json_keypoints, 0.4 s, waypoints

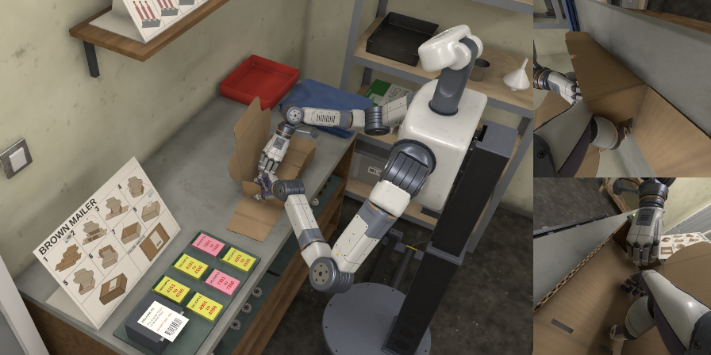R 549 -27 17, 18 4 -98, -11 99 2, 71, tips 13 4 124, 20 89 125, 4 91 125, -13 93 121, -27 91 108. L 534 128 25, 76 22 -62, -11 97 21, 0, tips 16 -42 122, 21 -55 124, 5 -52 124, -12 -51 121, -28 -53 109. Base. Camera -47 1267 1346, 31 -65 -69, -88 -48 5
{"right": {"points": [527.5, -30.9, 135.0, 554.5, -71.8, 16.4, 544.3, 18.8, 17.9], "thumb": [12.8, 3.8, 124.0], "index": [19.8, 88.7, 124.9], "middle": [4.0, 91.3, 125.4], "ring": [-12.5, 92.6, 121.4], "little": [-26.9, 91.4, 108.4]}, "left": {"points": [443.4, 102.4, 99.6, 533.0, 138.1, 27.5, 535.2, 118.6, 23.4], "thumb": [15.9, -41.5, 122.2], "index": [20.6, -55.3, 124.2], "middle": [4.6, -52.3, 124.0], "ring": [-12.4, -51.1, 121.3], "little": [-27.6, -53.2, 109.4]}, "base": [0.0, 0.0, 0.000]}

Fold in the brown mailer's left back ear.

{"right": {"points": [528.1, -51.6, 147.4, 551.8, -98.0, 29.4, 543.0, -3.8, 28.5], "thumb": [15.2, 2.5, 124.2], "index": [21.0, 91.2, 126.1], "middle": [4.0, 91.5, 125.5], "ring": [-12.4, 92.3, 121.3], "little": [-27.3, 92.8, 107.3]}, "left": {"points": [443.6, 104.8, 79.7, 534.0, 140.8, 8.7, 536.2, 121.4, 4.4], "thumb": [17.9, -61.5, 112.2], "index": [19.6, -44.3, 118.9], "middle": [4.6, -46.3, 121.0], "ring": [-13.3, -51.7, 121.4], "little": [-27.7, -53.1, 109.4]}, "base": [0.0, 0.6, 0.000]}
